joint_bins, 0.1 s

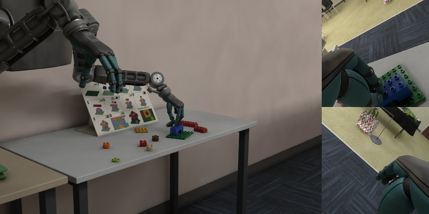R joints 44 47 -22 113 46 -96 31, 563 -298 1137, 0 0 -100, 100 0 0, 96, tips 15 -12 123, 21 106 124, 4 106 125, -13 107 122. L joints -41 29 49 95 71 -53 -39, 243 655 807, 0 -1 -100, -99 -13 0, 0, tips 15 -42 123, 24 -53 125, 6 -51 125, -10 -42 60. Torso joints 402. Base. Camera 1265 -1163 1308, -51 84 -20, 86 52 0

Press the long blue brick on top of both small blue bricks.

128 128 128 128 128 128 128 255 128 128 128 128 128 128 128 128 128 128 128 128 129 129 127 127 127 128 129 0 128 128 128 128 128 128 128 128 128 128 128 128 128 128 128 128
